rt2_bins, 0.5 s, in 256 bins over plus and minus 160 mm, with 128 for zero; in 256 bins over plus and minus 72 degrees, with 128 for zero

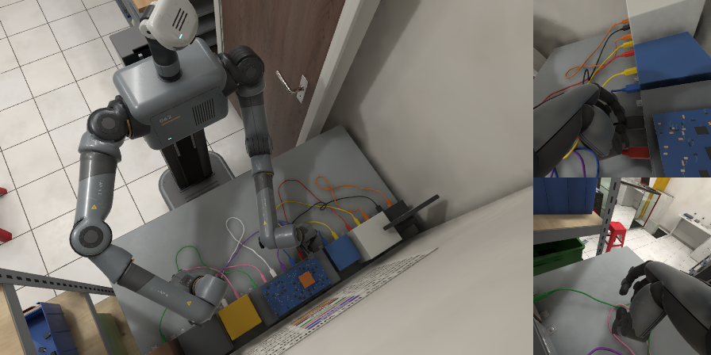R 530 -281 125, 15 -20 -97, -91 -41 -6, 10, tips 17 28 107, 26 65 109, 6 44 75, -13 40 66. L 611 180 32, 32 -11 -94, 32 -92 21, 0, tips 17 -39 107, 24 -53 108, 6 -44 70, -13 -40 62. Base. Camera 674 -149 1342, -26 25 -93, 53 84 7

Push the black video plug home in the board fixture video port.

0 128 128 128 128 128 128 228 128 128 128 128 128 128 128 128 128 128 128 128 134 127 129 128 128 128 255 129 127 126 128 129 127 128 128 124 128 127 125 128 128 128
